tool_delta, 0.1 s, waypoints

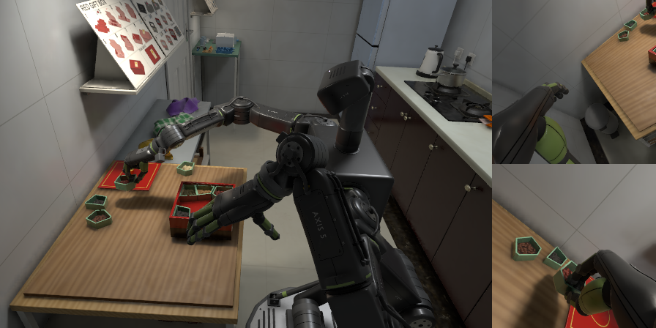R -363 688 950, -22 98 0, -98 -22 -1, 0, tips 15 38 124, 23 51 125, 7 53 124, -10 40 62, -21 40 56. L -3 456 456, 1 100 -1, 100 -1 -4, 96, tips 15 30 113, 21 -123 113, 4 -124 114, -12 -124 110, -29 -119 91. Base. Camera 798, 2 54 84, 100 -4 0

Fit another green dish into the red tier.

R507484478501500500500t501511496i498493497m499494497r500500498l500500500 L500501499500500500500t500500500i500500500m500500501r499499500l500498499 B500499500
